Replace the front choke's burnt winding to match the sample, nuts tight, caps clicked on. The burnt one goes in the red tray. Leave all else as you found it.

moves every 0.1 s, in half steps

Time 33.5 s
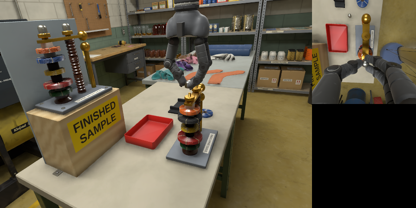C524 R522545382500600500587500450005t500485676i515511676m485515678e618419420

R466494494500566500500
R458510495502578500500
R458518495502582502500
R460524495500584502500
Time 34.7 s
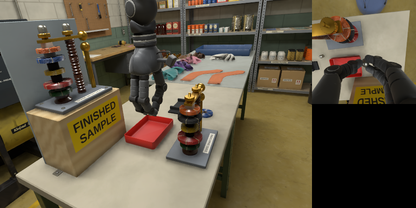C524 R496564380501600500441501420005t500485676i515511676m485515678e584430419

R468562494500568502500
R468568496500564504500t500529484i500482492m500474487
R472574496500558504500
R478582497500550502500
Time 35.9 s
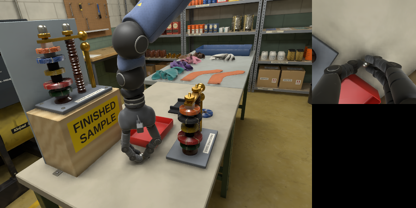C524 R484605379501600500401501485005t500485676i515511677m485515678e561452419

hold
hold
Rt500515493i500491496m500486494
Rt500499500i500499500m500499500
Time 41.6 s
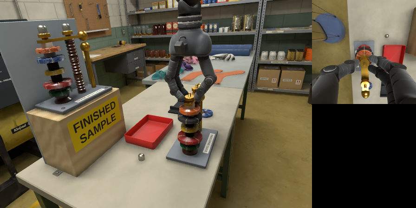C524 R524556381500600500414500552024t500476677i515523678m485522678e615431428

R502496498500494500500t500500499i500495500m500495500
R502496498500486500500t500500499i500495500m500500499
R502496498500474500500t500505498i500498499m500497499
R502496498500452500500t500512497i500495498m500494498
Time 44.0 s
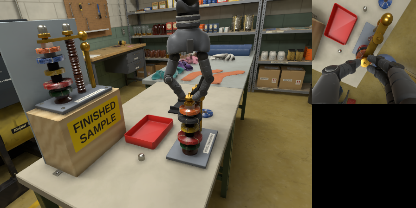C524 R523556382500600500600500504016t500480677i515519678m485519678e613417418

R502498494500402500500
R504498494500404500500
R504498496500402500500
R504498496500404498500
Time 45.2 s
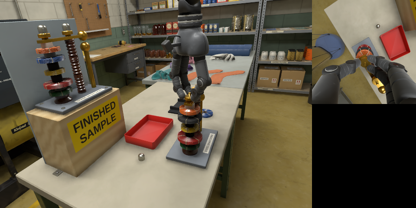C524 R524555381500600500444500583016t500480677i515518678m485519678e612408411

R500498500500464500500
hold
hold
R500498498t500513495i500490496
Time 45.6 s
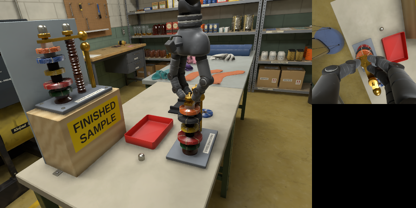C524 R524555381500600500436500577016t500480677i515518678m485519678e612410412

Rt500506497i500495498m500496498
R500500498500506500500t500499500i500501500m500501500
R500500498500510500500t500499500i500502500m500502500
R502498498500518500500t500498500i500503500m500503500
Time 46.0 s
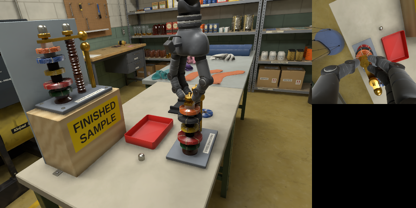C524 R524556381500600500440500580020t500477677i515519678m485521678e612410412

R502498498502540500500t500497500i500504500m500504500
R500498496502562502500t500495500i500506500m500505500
R500498496500580502500i500506500
R502498498500590500500i500503500m500502500
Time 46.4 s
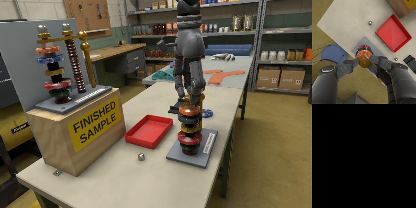C524 R523556381500600500486500599031t500472677i515526678m485525678e612412414

R502498498500594500500t500500499
R500496496500594502500t500501500
R500496498500592502500
R502498498500594500500
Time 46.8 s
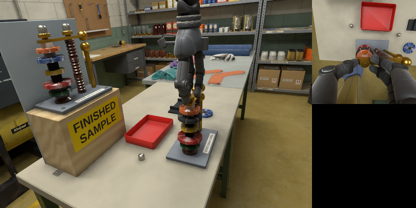C524 R523556381500600500546500589030t500473677i515526678m485526678e613416417

R502498498500594500500
R502496498502594500500
R500496498502594500500
R500498498500594502500
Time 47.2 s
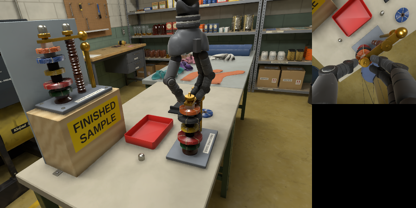C524 R523556381500600500596500529030t500473677i515526678m485526678e613419419

R502498500500594502500
R504496500500596500500
R502496498500596500500
R502498498502594500500
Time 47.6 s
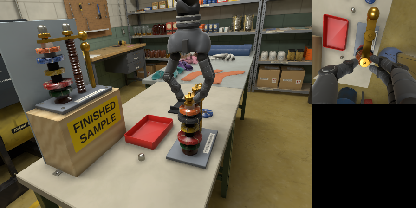C524 R523556382500600500591500458030t500473677i515526678m485526678e614423422

R502498498502594500500
R502498498500594500500
R504496498500594502500
R504496498500596502500
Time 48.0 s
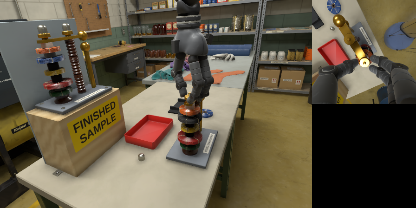C524 R523556382500600500549500413030t500473677i515526678m485526678e615426425

R504496498500594500500
R504498498500592500500
R504498496500594500500
R504498496500596500500
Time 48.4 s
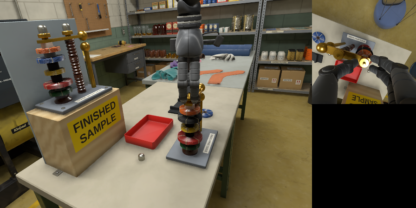C524 R523556382500600500480500402030t500473677i515526678m485526678e615429427

R504498498500594500500
R504498498502594500500
R504496496500594500500
R502496494500594502500
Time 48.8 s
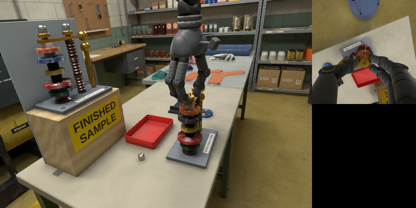C524 R524556381500600500416500446030t500473677i515526678m485526678e615431428

R502498496500594502500
R502498496500594500500
R502498496500594500500
R502496496500590500500
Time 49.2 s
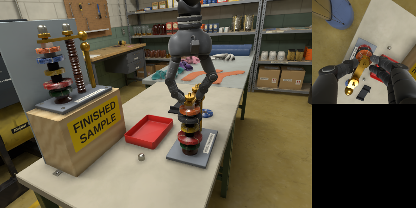C524 R524556381500600500401500514030t500473677i515526678m485526678e615433430

R502496496500580500500
R502496496500566502500
R502498498502536502500
hold
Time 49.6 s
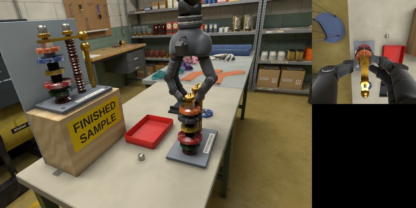C524 R524556381500600501414499551030t500473677i515526678m485526678e615435430

hold
R502496496t500502500m500499500
Rt500506500i500495500m500495500
R502496498500498500500
R502496498500496500500t500506500i500495500m500495500
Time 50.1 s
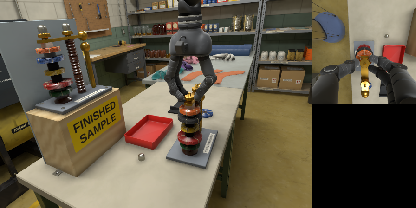C524 R524556381500600501414499550023t500477677i515523678m485523678e615435430

R502496498500494500500t500501499i500495500m500499500
R502498498500486500500t500500499i500495500
R502498498500474500500i500495500
R502496498500452500500t500506498i500499499m500497499
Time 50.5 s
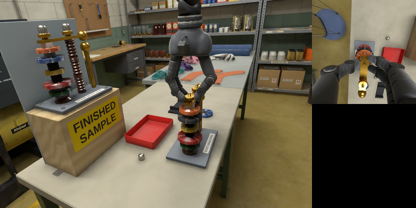C524 R524556381500600500408500540021t500476677i515519678m485522678e615434430

R504496500500430500500t500512497i500495498m500493498
R504496500500416498500t500516494i500492496m500489496
R502496500500408498500t500516494i500490496m500488496
R500496498500404500500
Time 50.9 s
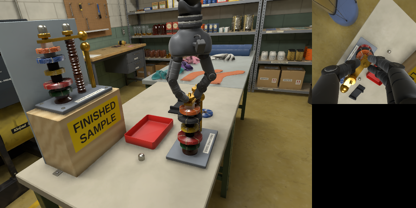C524 R524556381500600500402500482018t500479676i515519678m485521678e615432429

R500496498500404500500
R500496498500404500500
R498496498500404500500
R498496498500404500500
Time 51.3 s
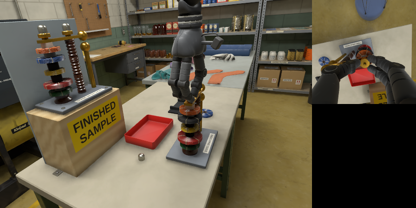C524 R524556382500600500439500421018t500479676i515518677m485521678e615430427

R498496496500404500500
R498496496500404500500
R498496496500404500500
R498496494500406500500
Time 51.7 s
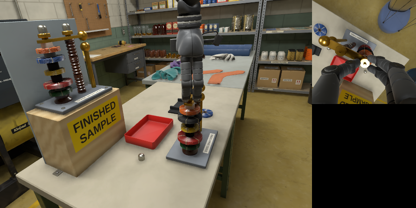C524 R524556382500600500506500400018t500479676i515518677m485520678e615427426

R500496494500404500500
R500496494500404500500
R500496494500404500500
R500496494500404500500
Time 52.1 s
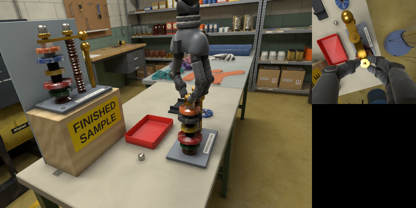C524 R523556382500600500571500429018t500479676i515518677m485520678e614424423

R502496494500404500500
R501496492500404500500
R501496492500404500500
R502496494500404500500
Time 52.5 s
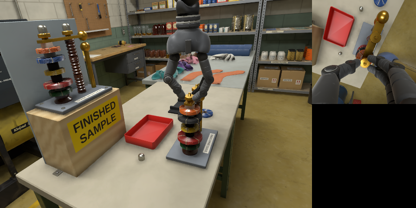C524 R523556382500600500600500494017t500479676i515518677m485520678e613420421

R504496494500406500500
R504496494500404500500
R504496494500404500500
R504496494500404498500
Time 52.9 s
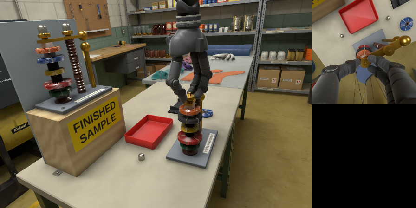C524 R523556381500600500579500561017t500479676i515519677m485520678e613417418

R504496496500404498500
R504496496500404500500
R506494496500404500500
R504496498500404500500
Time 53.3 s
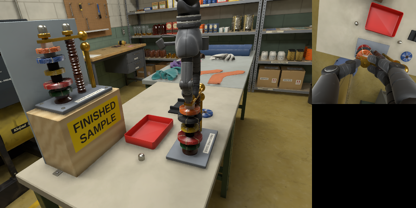C524 R523556381500600500519500598017t500480676i515519678m485520678e613414415

R504496498500404500500
R504494498500408500500
R504496500500420500500
R502496500500438498500
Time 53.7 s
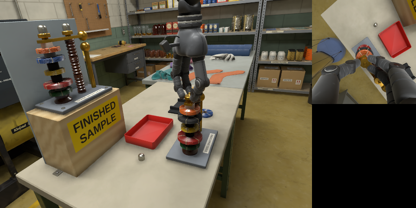C524 R524556381500600500453500588017t500479676i515519677m485520678e613411413

R502496498500468500500
hold
R502496500500500500500
hold
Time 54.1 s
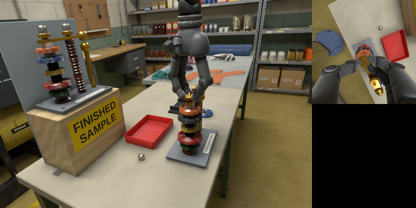C524 R524556381500600500440500580017t500479676i515518677m485520678e613411413

hold
R502496498500500500500
hold
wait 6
R502496498500502500500t500512496i500491497m500491497
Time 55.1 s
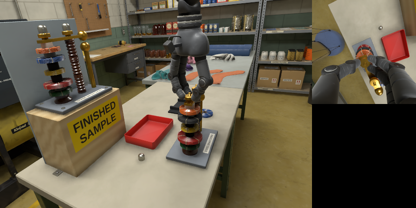C524 R524556381500600500440500580017t500479676i515519677m485520678e613411413

R500496496502504500500t500505499i500496499m500496499
R500496496502510502500t500499500i500501500m500501500
R500498496500518502500t500498500i500502500m500502500
R502498498500540500500t500497500i500504500m500503500
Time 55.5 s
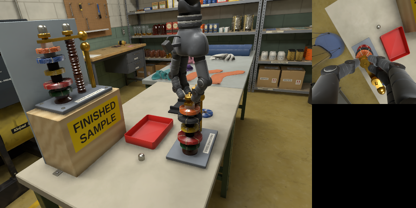C524 R524556381500600500447500585021t500478677i515519678m485522678e612411413

R500498498500562500500t500496500i500505500m500503500
R500498496500578500500
R502496498500588502500i500503500
R502496498500592502500
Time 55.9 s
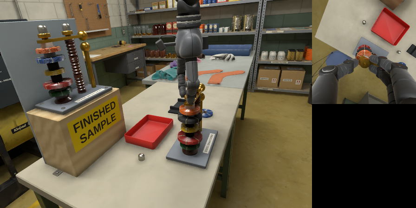C524 R523556381500600500508500600028t500474677i515524678m485525678e613414415

R502496496500592500500
R500498498500596500500t500499500
R500498498502596500500
R502498498502598500500
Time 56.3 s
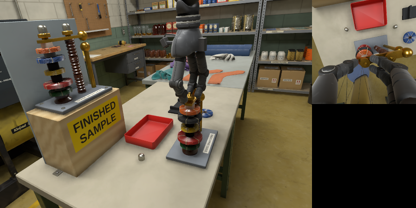C524 R523556381500600500572499569030t500473677i515525678m485525678e613417418

R502496498500598502500
R502496498500598502500
R502496500500596500500
R500498498500596500500
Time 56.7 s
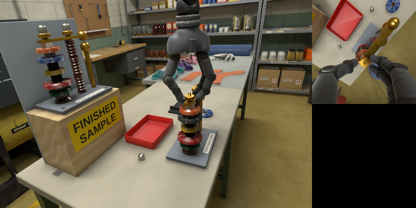C524 R523555381500600500600500503030t500473677i515525678m485525678e613420421

R500498498502596502500
R502498500502598500500
R504496498500598500500
R504496498500598502500
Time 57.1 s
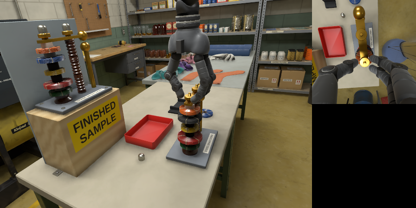C524 R523555381500600500575500434030t500473677i515525678m485525678e614424423

R504498498500596502500
R504498498500594500500
R504496498500594500500
R502496498500594500500
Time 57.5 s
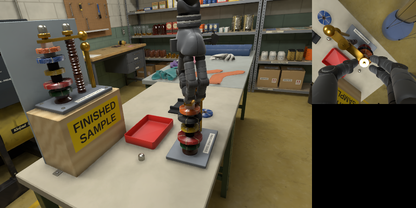C524 R523555382500600500514500401030t500473677i515525678m485525678e615427426

R504498498500592500500
R504498496500594500500
R504498496500594500500
R504498498500592500500
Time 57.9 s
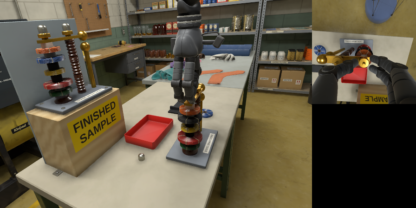C524 R523556382500600500446500416030t500473677i515525678m485525678e615430427

R504496496500594500500
R502496496502592500500
R502498496502592500500
R502498496500594502500
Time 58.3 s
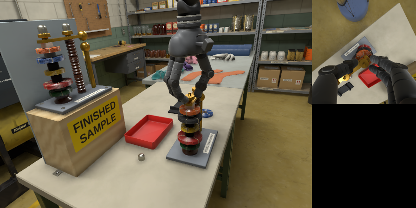C524 R524556381500600500407501463030t500473677i515525678m485525678e614432428

R504496496500594502500
R504496496500592502500
R502496496500586500500
R500498496500576500500
